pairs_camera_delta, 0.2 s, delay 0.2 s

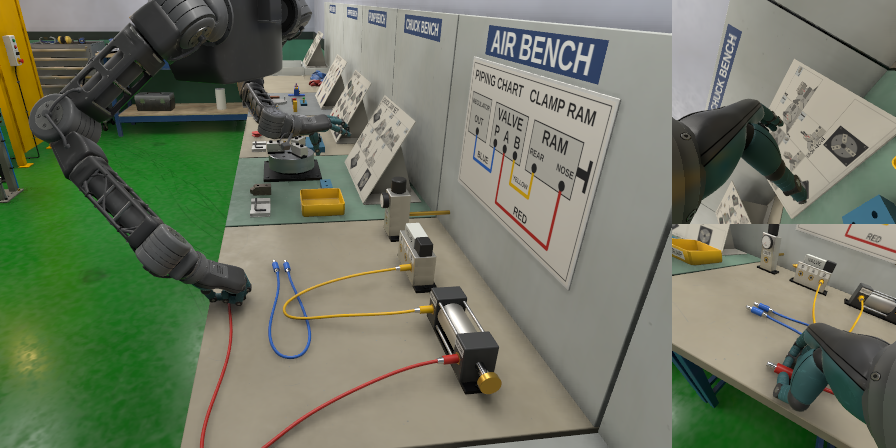R -232 168 1017, -8 72 69, 97 -10 22, 1, tips 19 34 106, 19 57 108, 7 43 68, -10 40 60. L -12 -264 1509, 46 42 78, -83 52 21, 96, tips 15 12 123, 21 -106 124, 4 -106 125, -13 -107 122. Base. Camera 1445, 1 -90 -44

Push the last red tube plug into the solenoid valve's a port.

R: position x=+10 y=-31 z=-10 rotation rx=+0.2 ry=+1.6 rz=+2.4 grip=-1 thumb thumb_x=+2 thumb_y=+22 thumb_z=-14 index index_x=+5 index_y=-22 index_z=-16 middle middle_x=+0 middle_y=+0 middle_z=-3 ring ring_x=+0 ring_y=+1 ring_z=-3 | base forward=+0 left=+0 turn_left=+0.0
